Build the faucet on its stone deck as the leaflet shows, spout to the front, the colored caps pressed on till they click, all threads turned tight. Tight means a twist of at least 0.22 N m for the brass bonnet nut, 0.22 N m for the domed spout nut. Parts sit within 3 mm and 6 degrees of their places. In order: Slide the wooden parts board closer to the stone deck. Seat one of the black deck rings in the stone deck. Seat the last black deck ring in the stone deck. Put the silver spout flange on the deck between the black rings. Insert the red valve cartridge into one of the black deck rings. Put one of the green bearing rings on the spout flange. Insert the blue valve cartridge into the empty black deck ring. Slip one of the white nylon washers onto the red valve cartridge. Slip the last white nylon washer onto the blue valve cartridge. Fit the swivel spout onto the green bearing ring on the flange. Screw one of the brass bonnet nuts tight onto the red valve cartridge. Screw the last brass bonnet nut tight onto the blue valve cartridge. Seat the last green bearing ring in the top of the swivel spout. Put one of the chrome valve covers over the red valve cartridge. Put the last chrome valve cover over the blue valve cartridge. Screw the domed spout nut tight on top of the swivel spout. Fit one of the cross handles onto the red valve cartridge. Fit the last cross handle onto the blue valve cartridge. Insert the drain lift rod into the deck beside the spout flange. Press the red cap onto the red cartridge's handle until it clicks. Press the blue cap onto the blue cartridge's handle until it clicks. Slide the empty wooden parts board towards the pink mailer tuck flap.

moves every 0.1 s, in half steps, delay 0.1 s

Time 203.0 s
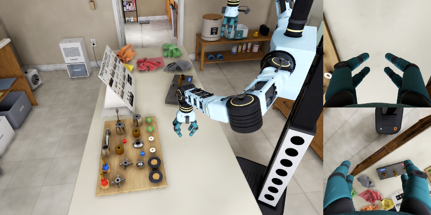C537 R586599553500600500450500413112t519434631i519566631m481566631r481434631e658551577 L517676434500600500600500508034t519525631i519475631m481475631r481525631e553598370

L503484500
hold
hold
hold
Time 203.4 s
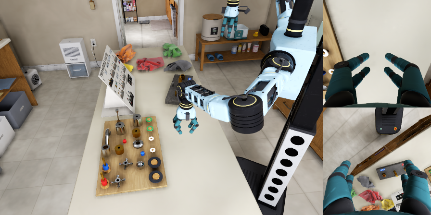C537 R586599553500600500450500413112t519434631i519566631m481566631r481434631e658551577 L517672434500600500600500508034t519525631i519475631m481475631r481525631e554598370

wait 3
L502500499
hold
hold
L485496482500498500500t500511500i500489500m500489500r500511500
L466494463500496500500
L441490440500492500500
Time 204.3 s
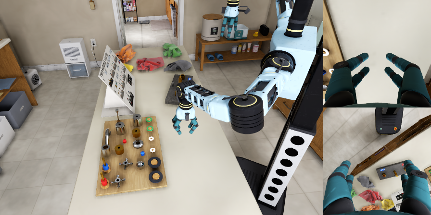C537 R586599553500600500450500413112t519434631i519566631m481566631r481434631e658551577 L516672433500600500600500508042t519530631i519471631m481471631r481529631e554598370

L425486420500492500500
L412484407500490500500
L406484401498490501500
L404484398498488501500
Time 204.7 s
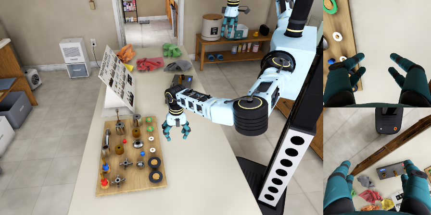C537 R586599553500600500450500413112t519434631i519566631m481566631r481434631e658551577 L504670421501600501599499513055t519535631i519465631m481465631r481535631e556598368

L404484398498488501500
L408486403498488501500
L414492410500490503500
L435514429
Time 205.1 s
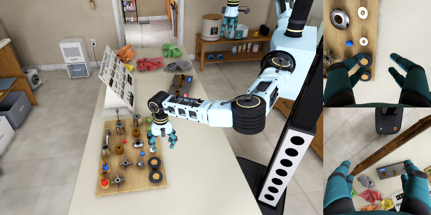C537 R586599553500600500450500413112t519434631i519566631m481566631r481434631e658551577 L489668405501600501598499519055t519536631i519465631m481465631r481535631e555598369

L455534449498496504500e473496520
L477540472e479498515
L490532488497498503500e483498511
L497520497e490500506
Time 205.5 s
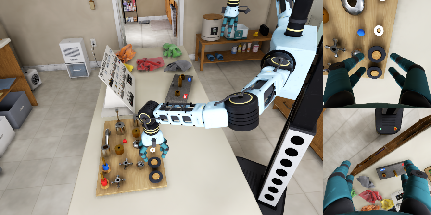C537 R586599553500600500450500413112t519434631i519566631m481566631r481434631e658550578 L481671397501600501598499522055t519536631i519464631m481465631r481535631e551597372

L501510502e493500504
hold
hold
hold
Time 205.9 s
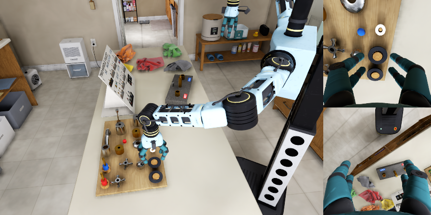C537 R586599553500600500450500413112t519434631i519566631m481566631r481434631e658550578 L481674397500600500598500522055t519536631i519465631m481465631r481535631e550597373

L503498500
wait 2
L504522502
L505544503
L505556503
L504552502
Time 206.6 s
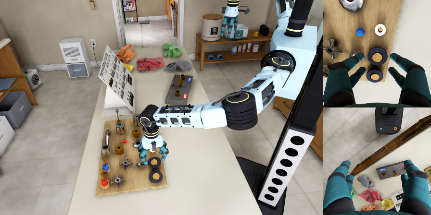C537 R586599553500600500450500413112t519434631i519566631m481566631r481434631e658550578 L481677397500600500598500522055t519536631i519464631m481465631r481535631e550597373

L503534500
hold
hold
Lt500495500i500505500m500505500r500495500
